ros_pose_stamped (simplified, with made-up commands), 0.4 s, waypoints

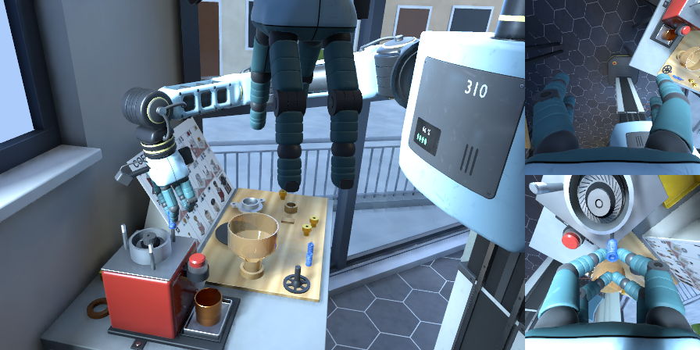R 502 -243 221, -18 -9 -98, 40 -91 1, 8, tips 19 -13 131, 19 12 131, -19 5 128, -19 -6 128. L 383 152 506, 0 0 -100, 0 -100 0, 112, tips 19 66 131, 19 -66 131, -19 -66 131, -19 66 131. Base. Camera 460 435 605, -17 -89 -42, -98 17 3
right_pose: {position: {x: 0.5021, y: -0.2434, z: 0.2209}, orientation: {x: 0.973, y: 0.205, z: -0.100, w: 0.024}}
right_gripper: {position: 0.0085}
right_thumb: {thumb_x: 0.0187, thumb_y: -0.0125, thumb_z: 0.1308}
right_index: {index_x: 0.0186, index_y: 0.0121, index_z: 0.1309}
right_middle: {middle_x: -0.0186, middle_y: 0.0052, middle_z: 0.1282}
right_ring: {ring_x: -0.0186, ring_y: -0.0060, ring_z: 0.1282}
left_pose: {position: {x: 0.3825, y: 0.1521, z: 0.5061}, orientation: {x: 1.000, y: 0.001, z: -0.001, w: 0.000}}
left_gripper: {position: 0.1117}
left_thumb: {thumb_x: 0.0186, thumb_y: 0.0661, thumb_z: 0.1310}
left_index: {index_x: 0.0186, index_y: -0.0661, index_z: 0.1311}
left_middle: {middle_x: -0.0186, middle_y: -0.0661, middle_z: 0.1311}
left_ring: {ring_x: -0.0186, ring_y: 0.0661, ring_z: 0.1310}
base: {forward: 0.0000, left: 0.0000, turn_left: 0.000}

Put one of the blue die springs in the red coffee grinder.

right_pose: {position: {x: 0.5017, y: -0.2434, z: 0.1878}, orientation: {x: 0.974, y: 0.204, z: -0.099, w: 0.024}}
right_gripper: {position: 0.0000}
right_thumb: {thumb_x: 0.0187, thumb_y: -0.0020, thumb_z: 0.1259}
right_index: {index_x: 0.0186, index_y: -0.0046, index_z: 0.1223}
right_middle: {middle_x: -0.0186, middle_y: -0.0071, middle_z: 0.1214}
right_ring: {ring_x: -0.0186, ring_y: 0.0058, ring_z: 0.1216}
left_pose: {position: {x: 0.3826, y: 0.1521, z: 0.5061}, orientation: {x: 1.000, y: 0.001, z: 0.000, w: 0.000}}
base: {forward: -0.0001, left: 0.0000, turn_left: 0.000}
